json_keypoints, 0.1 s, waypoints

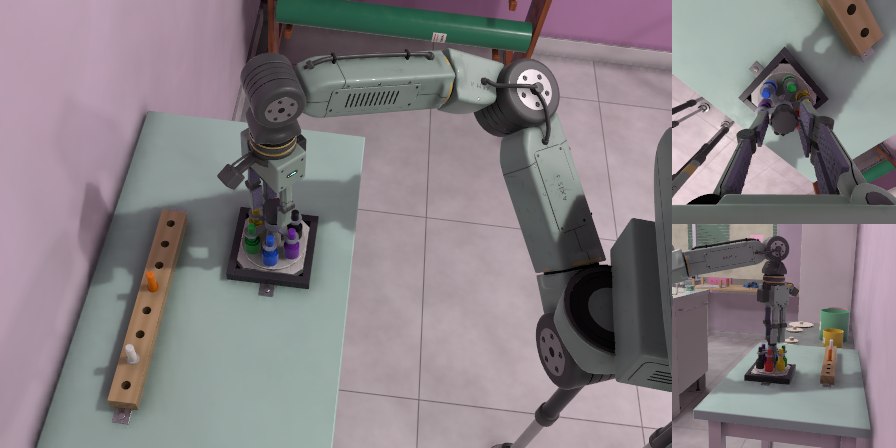R 706 -122 125, 0 -1 -100, 76 -65 0, 39. Base. Camera 558 535 1054, 4 -57 -82, -98 -17 7
{"arm": {"points": [705.5, -121.0, 245.3, 683.0, -102.7, 125.2, 728.0, -140.8, 125.4]}, "base": [0.0, 0.0, 0.000]}

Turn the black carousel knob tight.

{"arm": {"points": [705.9, -121.8, 245.4, 677.4, -115.7, 125.3, 734.9, -128.8, 125.5]}, "base": [-0.1, -0.1, 0.000]}
